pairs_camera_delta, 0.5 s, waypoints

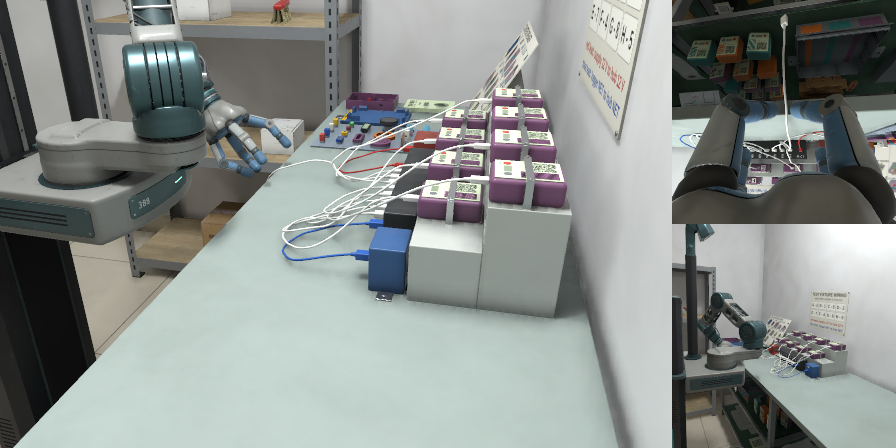R -180 -135 1320, 61 78 12, 76 -62 21, 88, tips 0 -24 157, 25 0 157, 0 83 157, -87 0 157. Base. Camera 1276, -1 -90 -44

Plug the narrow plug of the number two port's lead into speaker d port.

position x=+16 y=+31 z=+10 rotation rx=+0.3 ry=-1.3 rz=-0.1 grip=+1 thumb thumb_x=+0 thumb_y=+0 thumb_z=-1 index index_x=+1 index_y=+0 index_z=+0 middle middle_x=+0 middle_y=+0 middle_z=+0 ring ring_x=+0 ring_y=+0 ring_z=+0 | base forward=+0 left=+0 turn_left=+0.0
